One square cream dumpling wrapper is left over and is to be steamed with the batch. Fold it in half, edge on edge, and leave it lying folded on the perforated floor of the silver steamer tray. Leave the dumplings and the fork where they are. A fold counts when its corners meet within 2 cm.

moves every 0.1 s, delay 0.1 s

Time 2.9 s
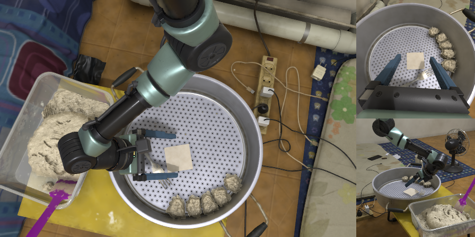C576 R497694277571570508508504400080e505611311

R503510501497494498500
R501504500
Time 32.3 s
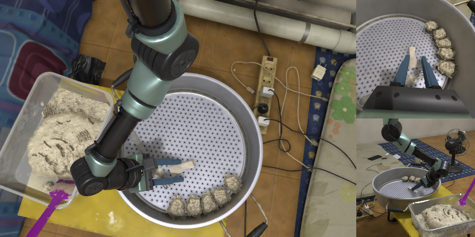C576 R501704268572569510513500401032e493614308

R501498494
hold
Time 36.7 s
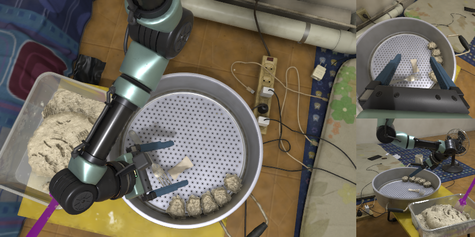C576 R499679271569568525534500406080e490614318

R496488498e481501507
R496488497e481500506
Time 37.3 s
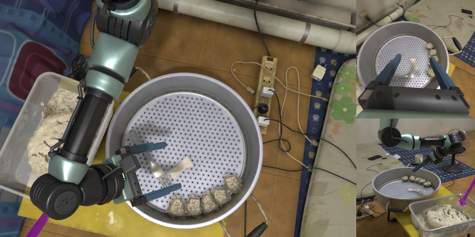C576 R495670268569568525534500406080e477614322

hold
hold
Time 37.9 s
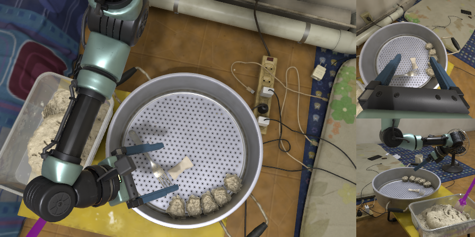C576 R493669268569568525534500406080e474614322

hold
hold
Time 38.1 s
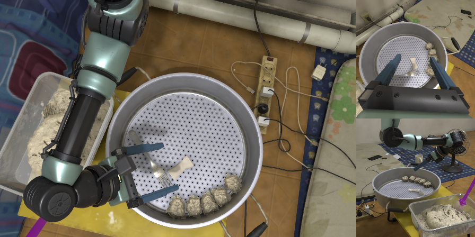C576 R494669268569568525534500406080e474614322

hold
hold
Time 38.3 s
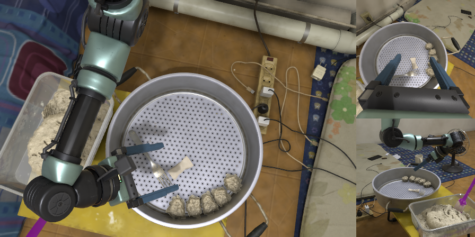C576 R494669268569568525534500406080e474614322

done
